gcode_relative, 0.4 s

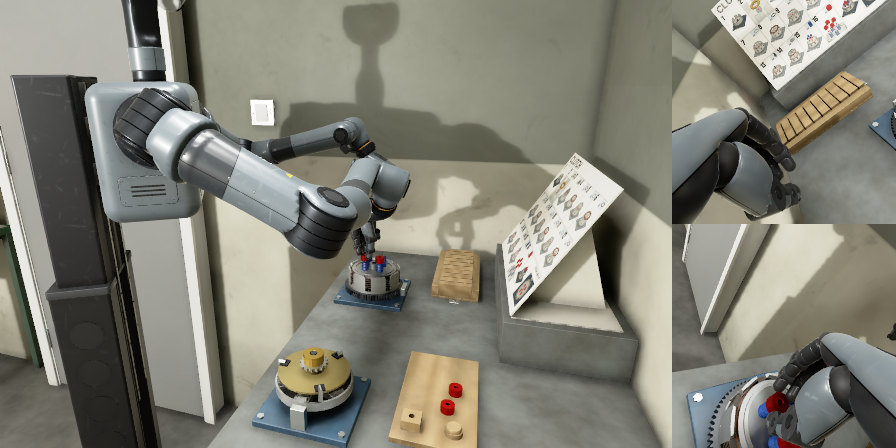R 501 37 124, 1 -1 -100, -14 99 -1, 21, tips 17 28 123, 25 66 125, 6 65 124, -13 40 66. L 625 254 205, 0 1 -100, -86 51 0, 13, tips 17 -32 124, 25 -62 124, 6 -61 124, -13 -40 66. Base. Camera 194 -963 524, 22 93 -30, 97 -23 -1

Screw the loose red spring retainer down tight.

T1 G91 G1 X0.7 Y0.2 Z-4.2 A0.4 B-0.2 C6.2 S15.9
T1 M100 (thumb) 0.4 3.1 0.6
T1 M100 (middle) 0.0 0.4 -0.2
T2 G91 G1 X0.0 Y0.0 Z0.0 A0.0 B0.0 C0.0 S12.9
